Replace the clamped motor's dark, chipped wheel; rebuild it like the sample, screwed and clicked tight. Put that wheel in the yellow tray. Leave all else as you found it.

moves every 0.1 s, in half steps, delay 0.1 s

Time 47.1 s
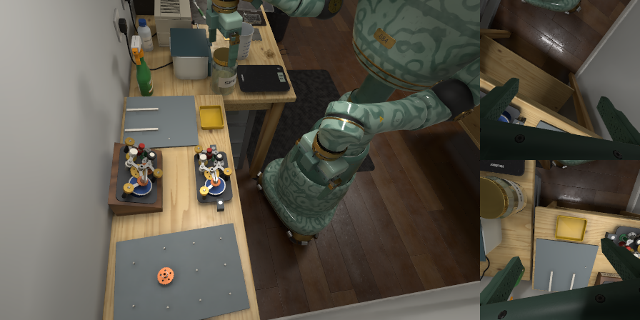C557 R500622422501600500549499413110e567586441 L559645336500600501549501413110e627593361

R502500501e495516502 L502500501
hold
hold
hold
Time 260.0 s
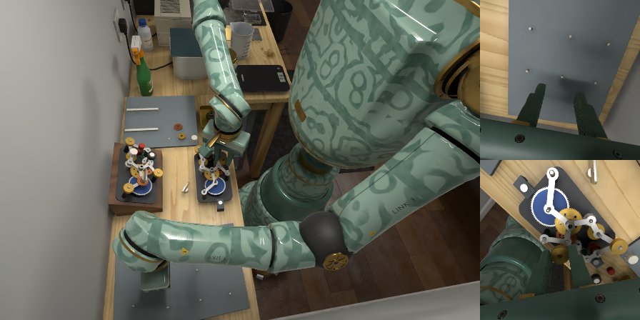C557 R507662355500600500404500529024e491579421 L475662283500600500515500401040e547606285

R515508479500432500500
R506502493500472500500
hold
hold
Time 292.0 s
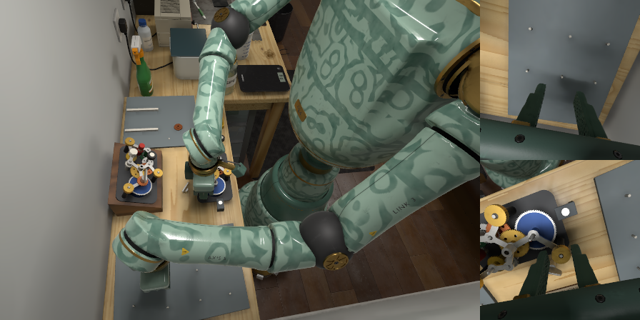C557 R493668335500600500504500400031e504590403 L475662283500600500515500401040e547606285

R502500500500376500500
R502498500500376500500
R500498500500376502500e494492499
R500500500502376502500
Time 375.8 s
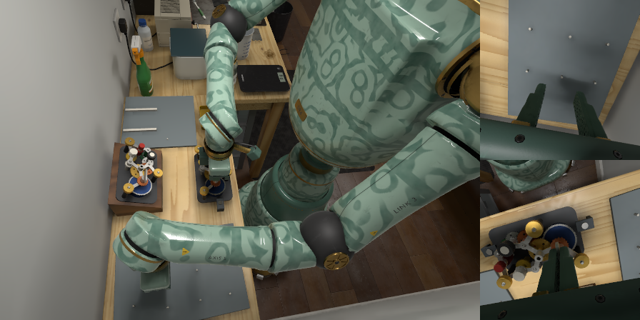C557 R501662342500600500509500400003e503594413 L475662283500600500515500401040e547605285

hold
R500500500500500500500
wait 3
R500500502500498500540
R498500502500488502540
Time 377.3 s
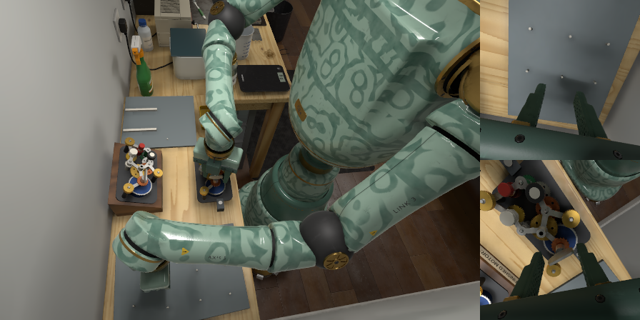C557 R501663343500600500599500484046e501593414 L475662283500600500515500401040e547605285

R500500500502376500500
R500500500500376502500
R502500500500376502500
R502498500500376502500
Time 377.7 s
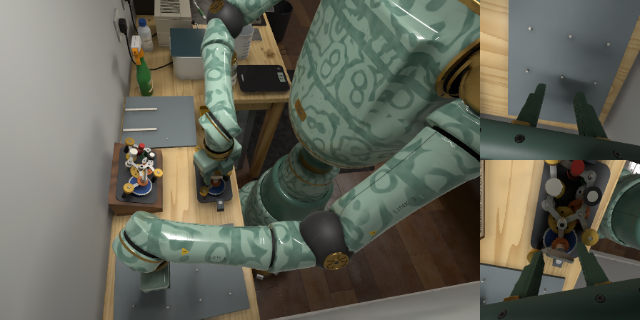C557 R501663343500600500581500559046e501591413 L475662283500600500515500401040e547605285

R500498500502376502500
R500500500502384502500
R500500500500426500500
R502500500500478500460
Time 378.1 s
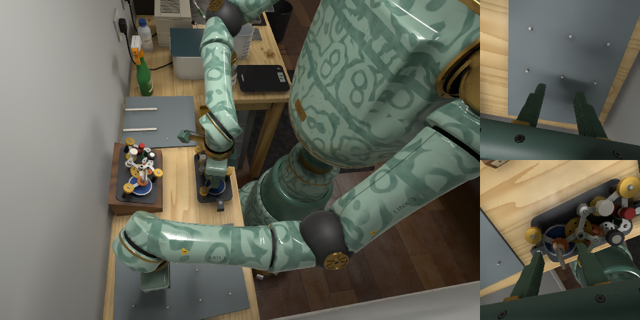C557 R501663343500600500507500600046e500590413 L475662283500600500515500401040e547605285

R500498500500544500460
R502500500500594498460
R502500500498620498487
R502500500498626500500
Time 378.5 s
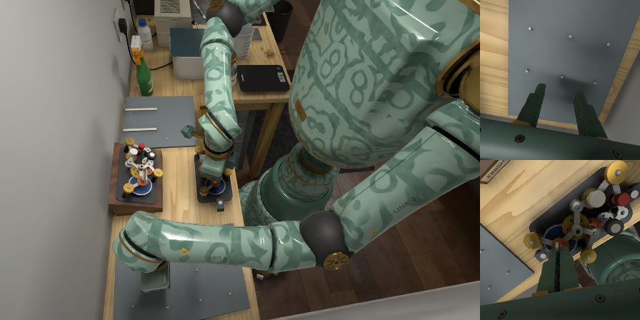C557 R501663343500600500537500593003e500590413 L475662283500600500515500401040e547605285

R502500500498626500500
R502500500498624498500
R500500500498624498500
R500500500497624497500
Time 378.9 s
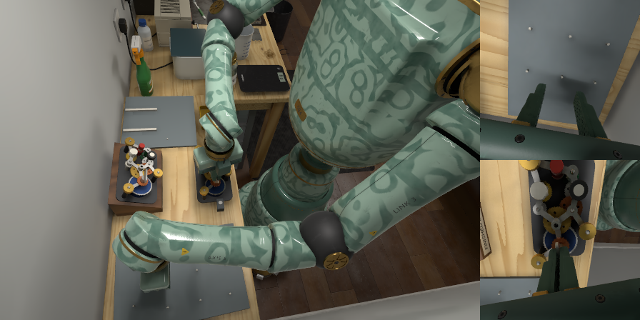C557 R501663343500600501596500528003e501592413 L475662283500600500515500401040e547605285

R500500500496624499500
R500500500498624500500
R500500500498626500500
R500500500498626500500
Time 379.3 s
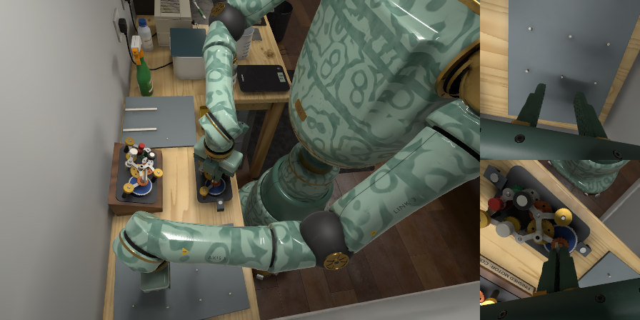C557 R501663343500600501582500443003e502593413 L475662283500600500515500401040e547605285

R498500500498624500500
R498500502498616502500
R498500502498574502500
R498500502498530502500
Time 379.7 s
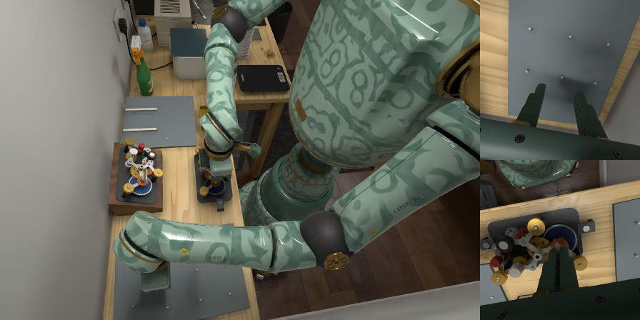C557 R502663342500600500512500401003e503595413 L475662283500600500515500401040e547605285

hold
hold
R498500502500498502540
R498500502500488502540
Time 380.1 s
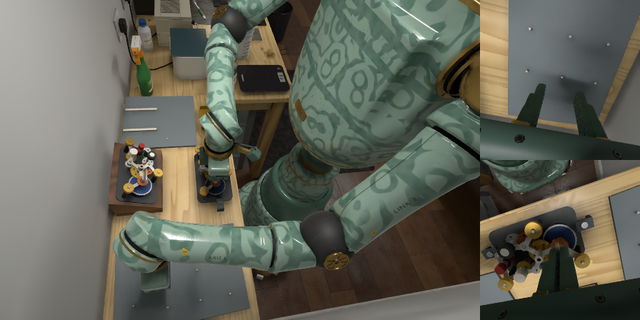C557 R502663342500600500506500400003e503595414 L475662283500600500515500401040e547605285

R500500502500448502538
R502500500500404500500
R502498500502380500500
R500498498502376502500
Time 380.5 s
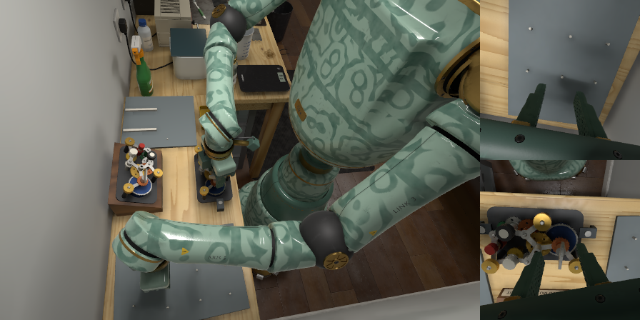C557 R501663343500600500540500408046e503594414 L475662283500600500515500401040e547605285

R500498498500376502500
R502500500500376500500
R502500502502376502500
R500500500502376502500
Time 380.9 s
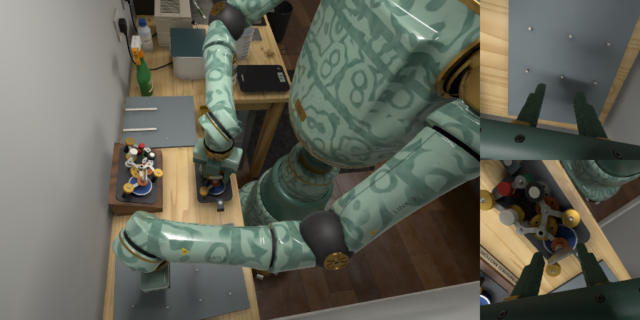C557 R501663343500600500596500474046e502593413 L475662283500600500515500401040e547605285

R500498500500378502500
R502498500500378500500
R502500500502376500500
R500500500502376502500
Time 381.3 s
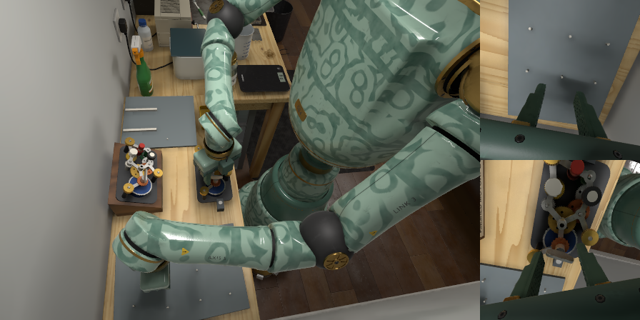C557 R501663343500600500581500558046e501592413 L475662283500600500515500401040e547605285

R500500500500376502500
R500498500500384502500
R500498500500424502500
R502500500500476500460
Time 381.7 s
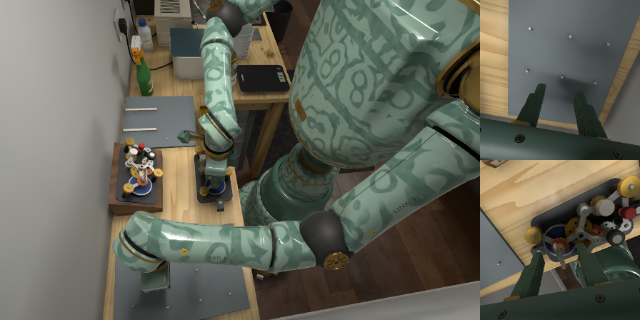C557 R501663343500600500500500600046e500591413 L475662283500600500515500401040e547605285

R502500500500544500460
R502500500500596498472
R500498502500620498500
R500498502498624498500
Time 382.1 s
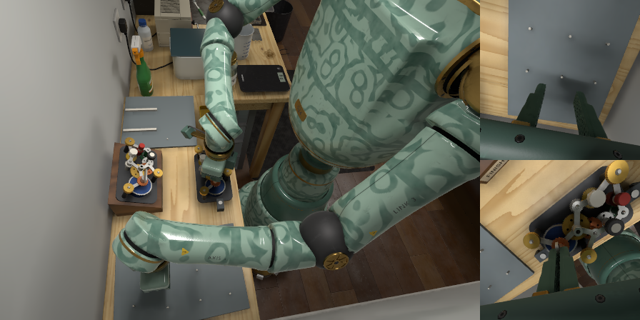C557 R501663342500600500527500596003e500591413 L475662283500600500515500401040e547605285

R500498502498624500500
R500498500498626500500
R500498500498626498500
R500498502498624500500
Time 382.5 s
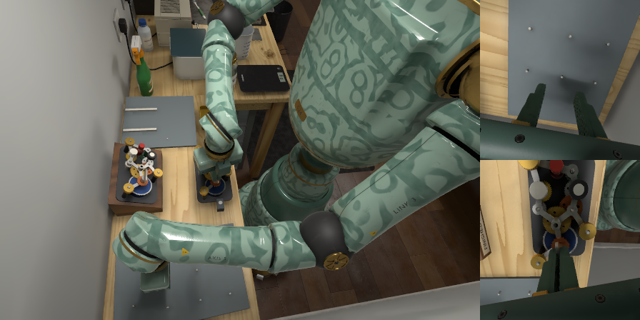C557 R501663342500600501596500528003e501592413 L475662283500600500515500401040e547605285

R500498502496624499500
R500498502496624499500
R500498502498626500500
R500498502498624500500
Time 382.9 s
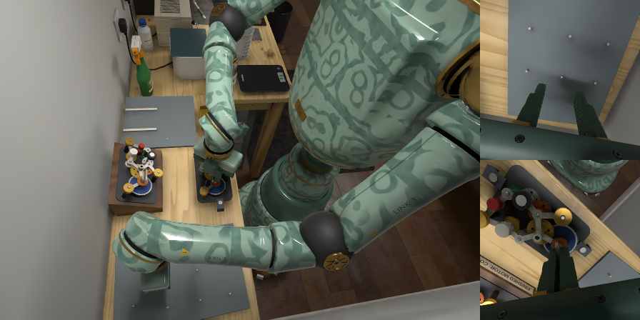C557 R501663342500600500588500452003e502593413 L475662283500600500515500401040e547605285

R500500502498624500500
R500500502498616500500
R500498502498576500500
hold
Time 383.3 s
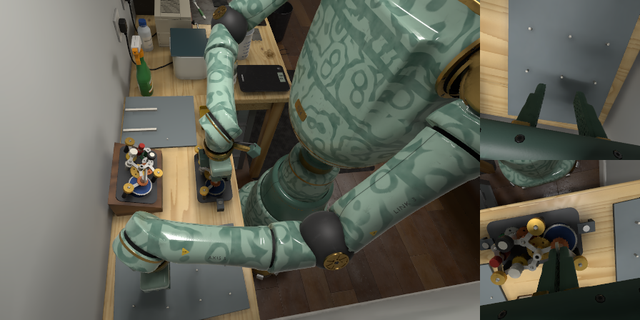C557 R501663342500600500512500401003e503595413 L475662283500600500515500401040e547605285

hold
R500498502500500500500
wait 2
R500498502500498502540
R500498502500490502540
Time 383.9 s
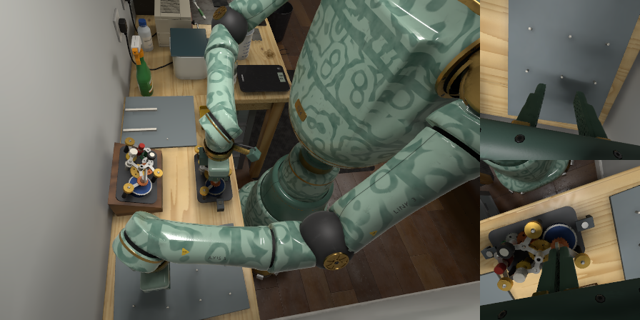C557 R501663342500600500506500400003e503595413 L475662283500600500515500401040e547605285

R500500500500448500532
R502500500500404500500
R502500500500380500500
R502498500502376502500
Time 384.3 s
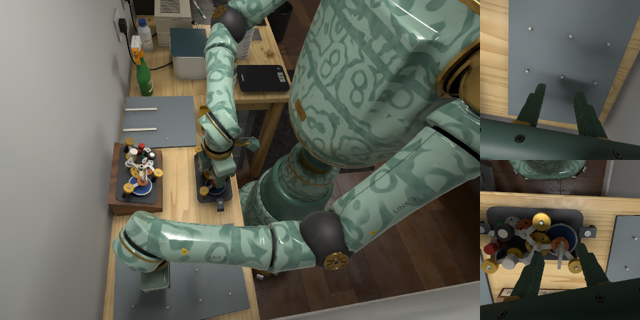C557 R501663343500600500550500413047e503595414 L475662283500600500515500401040e547605285

R500498500502376502500
R500498500500376500500
R502500500502376500500
R502500500502378502500
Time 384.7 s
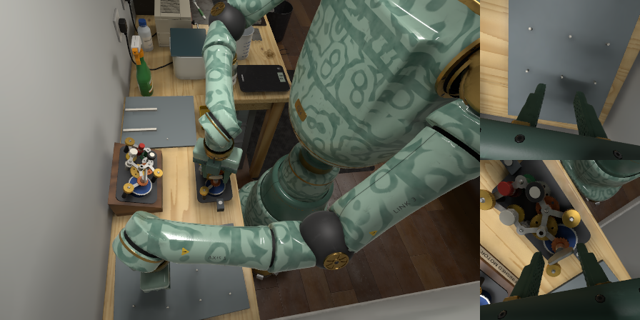C557 R501663343501600500599499485047e502593413 L475662283500600500515500401040e547605285

R502500500500376502500
R500500500500376500500
R500500500502376500500
R500498500502376502500
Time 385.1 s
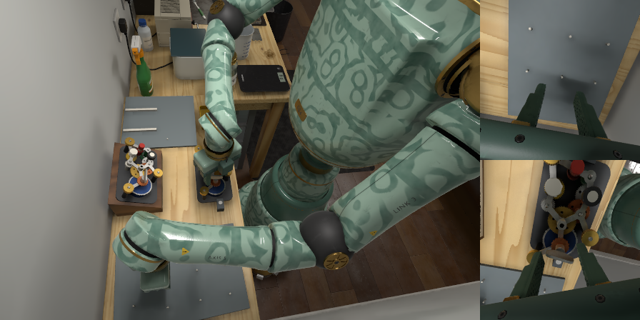C557 R501663343501600500581500559047e501592413 L475662283500600500515500401040e547605285

R500498500500378502500
R502498500500386502500
R502500500500424500500
R500500500500476500460
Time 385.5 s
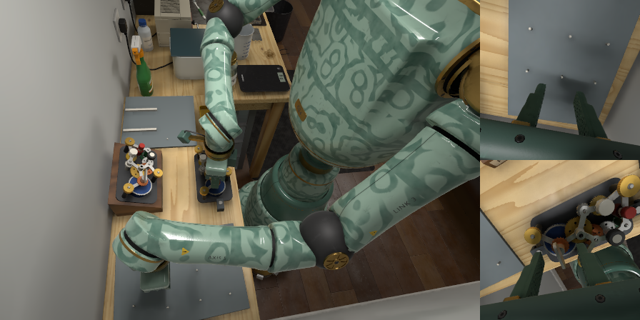C557 R501663343500600500500500600047e500591413 L475662283500600500515500401040e547605285

R500500500500544500460
R500498500500596500460
R502498500498620500487
R500498500498624500500
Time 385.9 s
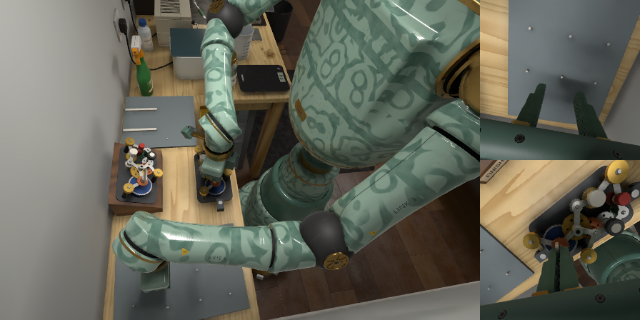C557 R501663342500600500538500593003e500591413 L475662283500600500515500401040e547605285

R500498500498624498500
R500498500498624498500
R500498500498624498500
R500498500498626500500
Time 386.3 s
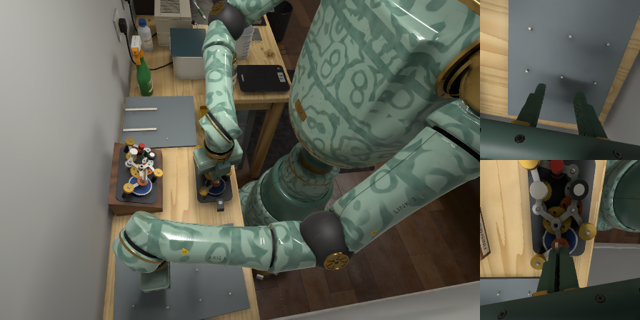C557 R501663342500600501596500528003e501592413 L475662283500600500515500401040e547605285

R500498502496624499500
R500498502496624499500e501502506
R500498502498624500500
R500498502498626500500
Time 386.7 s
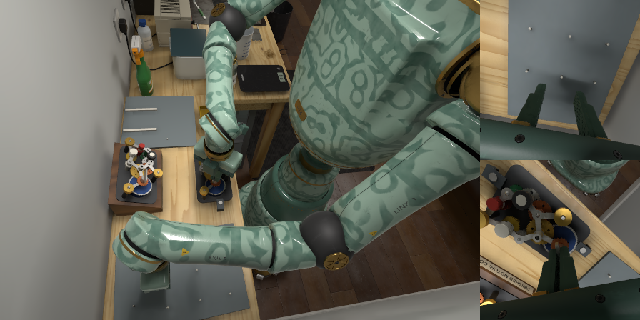C557 R501663342501600500588500453003e502593413 L475662283500600500515500401040e547605285

R500498502498626500500
R500498502498616500500
R500498502498574500500
R500498502500530500500
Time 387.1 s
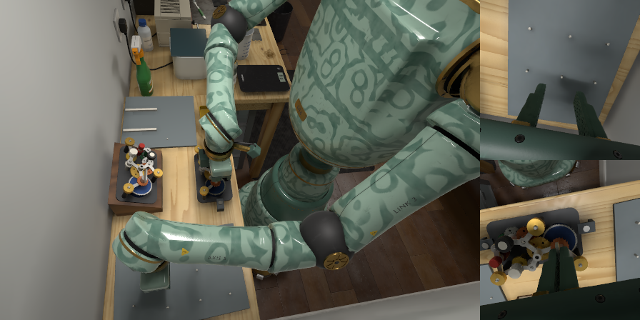C557 R501663342500600500512500401003e503595413 L475662283500600500515500401040e547605285

hold
hold
R500498502500498502540
R500498502500488502540
